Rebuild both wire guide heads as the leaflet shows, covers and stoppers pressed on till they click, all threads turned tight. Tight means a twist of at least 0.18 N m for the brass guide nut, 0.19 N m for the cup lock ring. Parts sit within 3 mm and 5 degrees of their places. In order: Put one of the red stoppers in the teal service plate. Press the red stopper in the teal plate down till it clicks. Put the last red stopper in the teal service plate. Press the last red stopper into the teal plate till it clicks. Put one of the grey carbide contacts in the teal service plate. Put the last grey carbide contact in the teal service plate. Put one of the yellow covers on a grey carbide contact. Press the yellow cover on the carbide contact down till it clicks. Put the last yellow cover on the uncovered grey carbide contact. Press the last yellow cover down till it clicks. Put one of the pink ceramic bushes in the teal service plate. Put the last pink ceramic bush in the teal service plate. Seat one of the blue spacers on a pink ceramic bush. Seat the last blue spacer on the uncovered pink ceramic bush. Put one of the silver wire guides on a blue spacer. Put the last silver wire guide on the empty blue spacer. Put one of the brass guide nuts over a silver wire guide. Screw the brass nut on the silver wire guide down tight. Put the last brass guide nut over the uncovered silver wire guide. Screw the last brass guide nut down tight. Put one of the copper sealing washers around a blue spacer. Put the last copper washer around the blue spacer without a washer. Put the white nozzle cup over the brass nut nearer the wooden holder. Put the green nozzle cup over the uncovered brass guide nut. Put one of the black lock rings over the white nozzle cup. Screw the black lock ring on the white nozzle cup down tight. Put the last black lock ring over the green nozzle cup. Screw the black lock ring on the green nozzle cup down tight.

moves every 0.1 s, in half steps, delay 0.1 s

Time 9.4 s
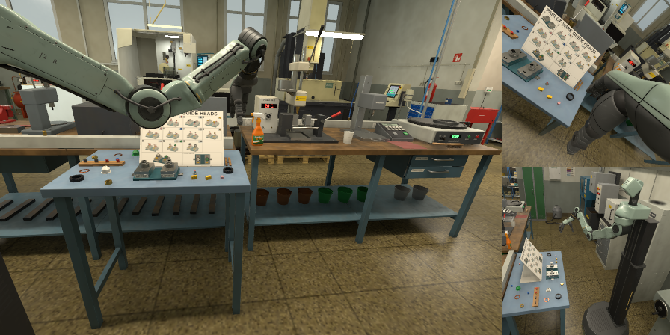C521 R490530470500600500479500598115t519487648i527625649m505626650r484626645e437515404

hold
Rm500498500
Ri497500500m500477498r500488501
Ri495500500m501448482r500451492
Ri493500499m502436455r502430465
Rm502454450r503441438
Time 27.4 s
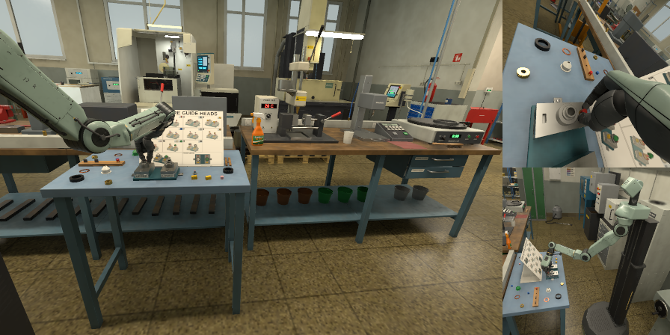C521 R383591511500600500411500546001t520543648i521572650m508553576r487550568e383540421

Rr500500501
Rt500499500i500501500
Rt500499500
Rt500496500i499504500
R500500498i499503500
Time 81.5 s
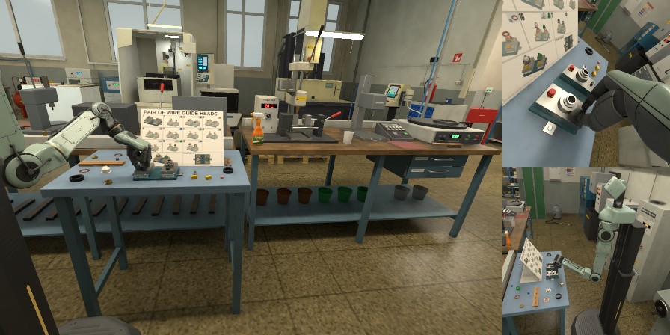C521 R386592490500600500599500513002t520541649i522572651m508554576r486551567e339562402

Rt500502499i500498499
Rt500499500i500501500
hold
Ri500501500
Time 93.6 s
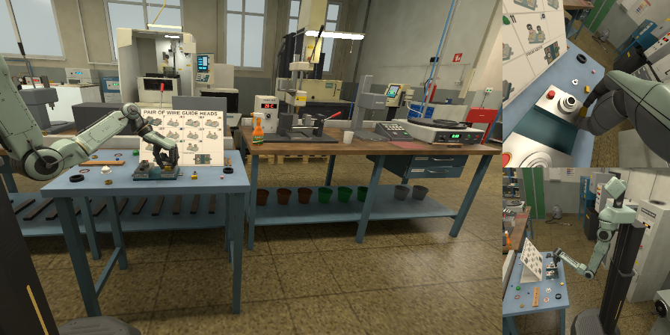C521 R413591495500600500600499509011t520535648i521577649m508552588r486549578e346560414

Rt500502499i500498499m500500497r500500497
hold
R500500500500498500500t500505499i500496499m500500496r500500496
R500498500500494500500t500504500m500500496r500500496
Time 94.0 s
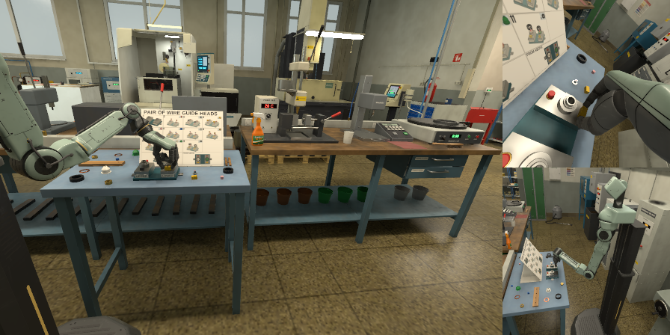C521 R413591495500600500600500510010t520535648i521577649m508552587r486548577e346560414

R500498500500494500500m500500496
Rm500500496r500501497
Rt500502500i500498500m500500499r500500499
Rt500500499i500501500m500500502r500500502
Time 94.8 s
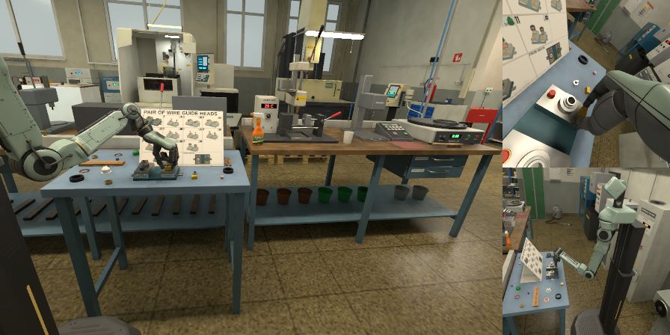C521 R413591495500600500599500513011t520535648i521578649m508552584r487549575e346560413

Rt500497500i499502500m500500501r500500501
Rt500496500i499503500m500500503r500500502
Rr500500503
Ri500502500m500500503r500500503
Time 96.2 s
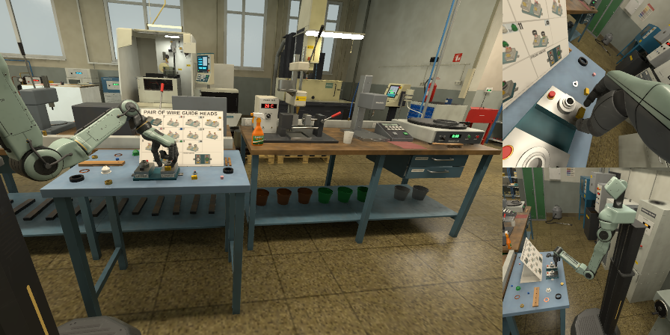C521 R412588495500600500599499514019t519529649i520582650m508552589r486549580e346560414

R469498495
R477512496
R492520499500498502500
R498522500
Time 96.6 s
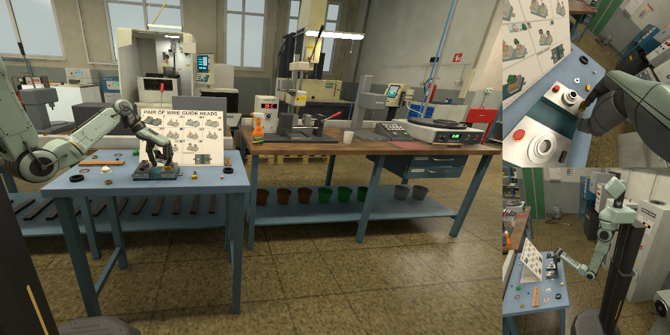C521 R407588494501600500599499514019t519529649i520582650m508552589r486549580e344561411

R498526500498500502500i499501501
hold
hold
R498516500
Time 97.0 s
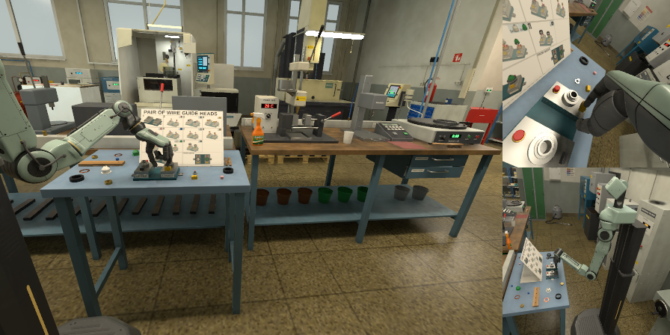C521 R407588494502600501599498514018t519529649i520581649m508552589r486549580e344561411

R498508500i499503502
R502498500i499503501
R506490501i499503501
R520490502
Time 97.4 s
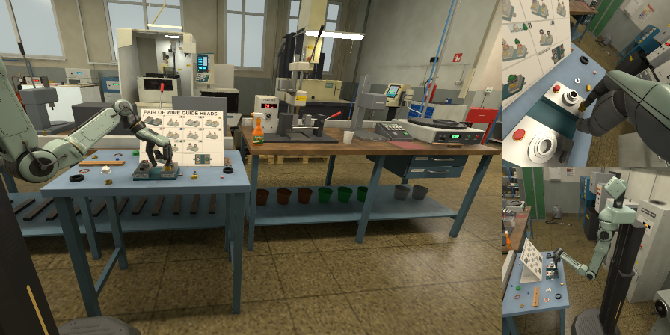C521 R407588494501600500599499515019t519529649i520583651m508552589r486549580e344561411

R532496503t500503500i500497500
R530508503i501496499
R518520502
R508522501i500498499
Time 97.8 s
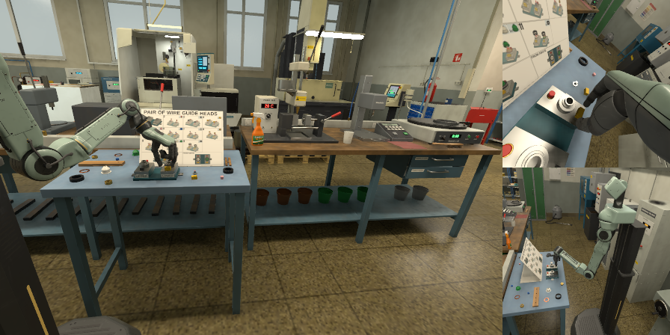C521 R412588495500600500599500515016t519532649i520581650m508552589r486549580e346560414

R500518500
hold
hold
R500502500
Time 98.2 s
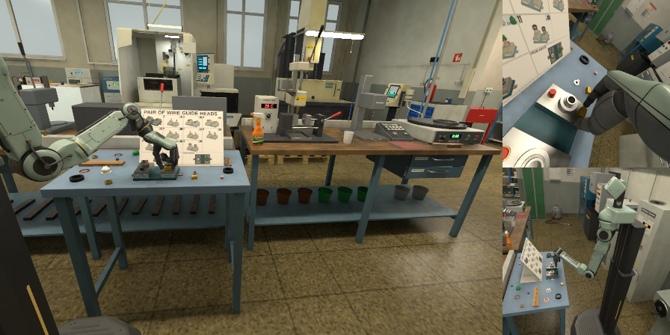C521 R413591495500600500599500515015t519532649i520580650m508552589r486549580e346560413

R500502500t500504499i500497500
Rt500506499i500496500
Rt500505500
Rt500499500i500496500
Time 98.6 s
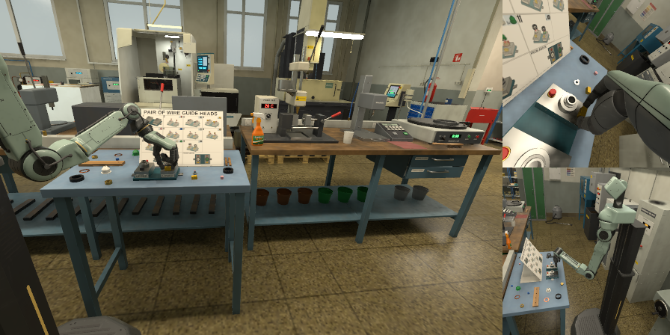C521 R413591495500600500599500515011t519535648i520578650m508552589r486549580e346561413

Rt500501500i500498500
Rt501505499i501495499m500500498r500500498
Rt501507498i501493498m501500496r500500496
R498500500
Rt501508498i501492498m500500496r500500496
Rm500500496r500500497
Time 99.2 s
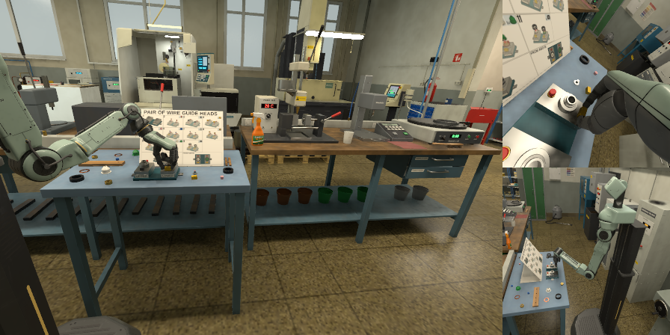C521 R413591495500600500599500515009t520536648i521576650m508552586r486549576e346561413

Rm500500496r500500497
Rm500500496r500501497
hold
R500498500t500507499m500500496r500501497
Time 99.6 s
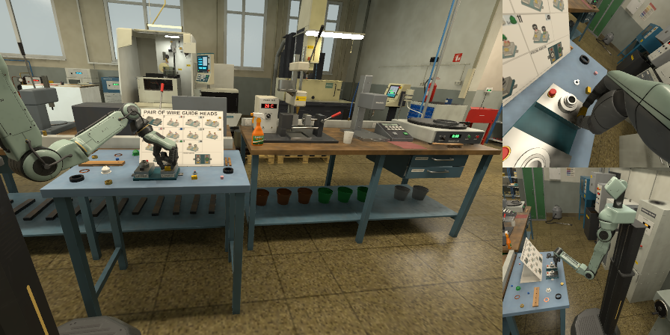C521 R413591495500600500599500515008t520537648i521576650m508552582r487549573e346561413

R500494500
Rm500501497r500501497
hold
hold
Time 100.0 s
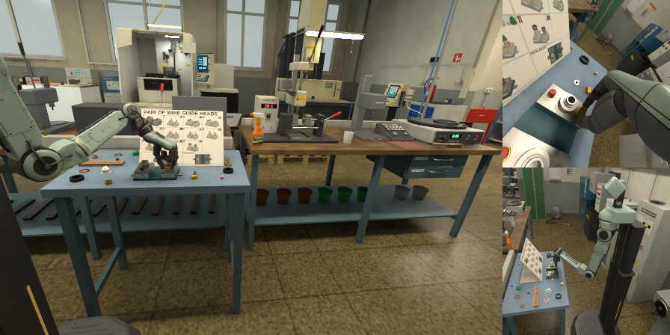C521 R413591495500600500599500515009t519536649i521576650m508553577r486550569e346561413

hold
Rt500504499i500496499
R500496500t500499500i500499500
Ri500501500
hold
Rt500499500i500501500
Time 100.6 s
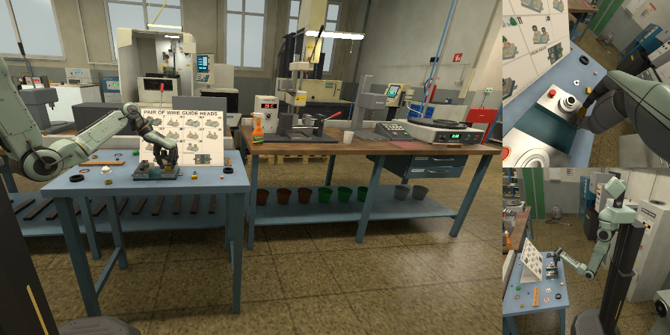C521 R413591495500600500599500515011t519535649i521577650m508553576r486551568e346560413

Ri500501500
Rt500495500i499505500m500500501r500500501
Rt500495500m500498504r500498506
Rm500499508r500499506
Rm500500506r500499507
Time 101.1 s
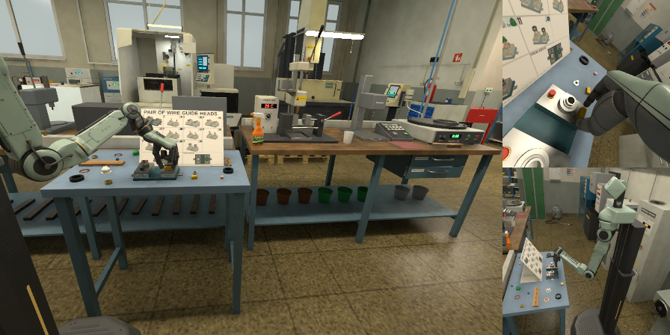C521 R413590495500600500599500515018t519530649i520582650m508552579r487549571e346560413

Rm500500504r500499506
Rm500500503r500499505
hold
Rm500500503
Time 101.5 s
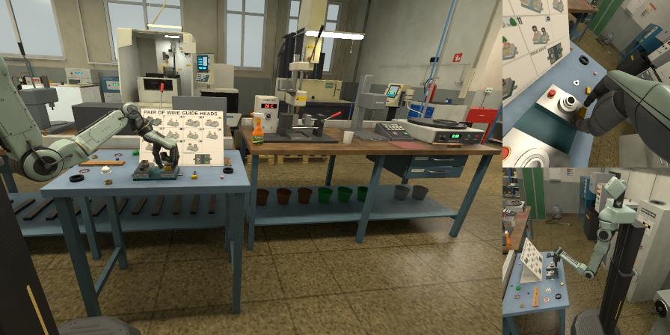C521 R413590495500600500599500515019t519529649i520583650m508552584r487548578e346560413

Rm499500503
hold
Rm500501502
R500494500m500501502
R500484500
R506470501500498500500
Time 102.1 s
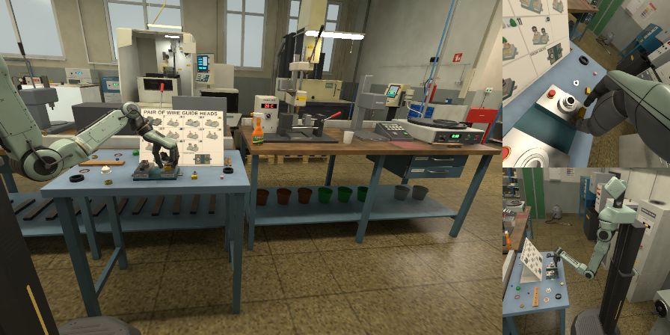C521 R413589495500600500599500515019t519529649i520583650m508552589r486548579e346560413

R518458500500494500500
R540466502500488500500
R567492503500478500500
R585518503500472500500
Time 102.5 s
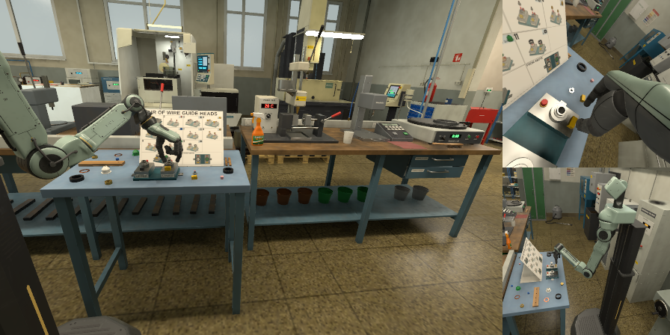C521 R419583495500600500598500522019t519529649i520583650m508552590r486548579e349560416

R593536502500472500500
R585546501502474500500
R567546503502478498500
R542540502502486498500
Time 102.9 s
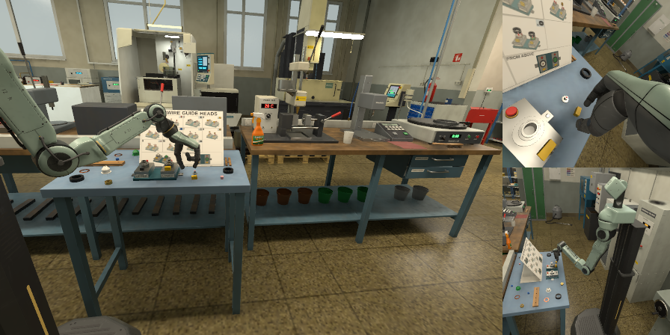C521 R438591496499600499591501542019t519529649i520583650m508552590r486548579e357558418

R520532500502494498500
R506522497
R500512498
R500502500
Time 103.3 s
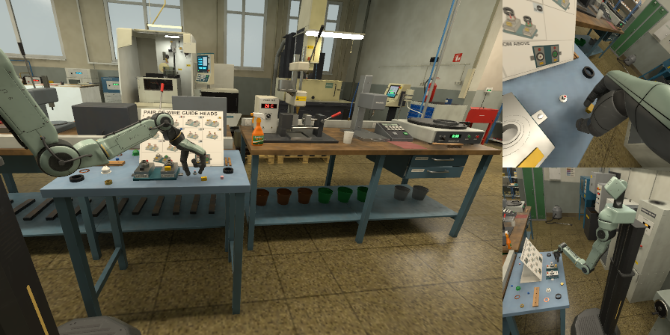C521 R442597496499600500589501546019t519529649i520583650m508552590r486548579e359558418

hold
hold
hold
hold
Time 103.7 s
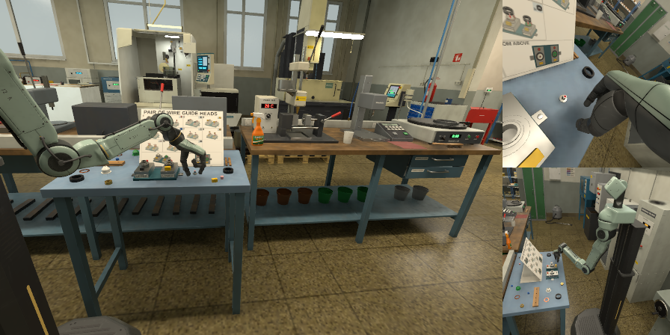C521 R442597496500600500589500546019t519529649i520583650m508552590r486548579e359558418

R500490500
R502480500
R514478499500502500500
R530482495500504500500
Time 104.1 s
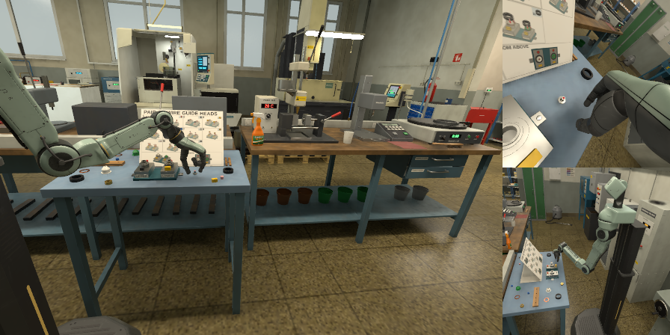C521 R443594496500600500589500546019t519529649i520583650m508552590r486548579e359558418

R553490488500506500500
R575498484500508500500
R577506486500508500500
R565514487500508500500
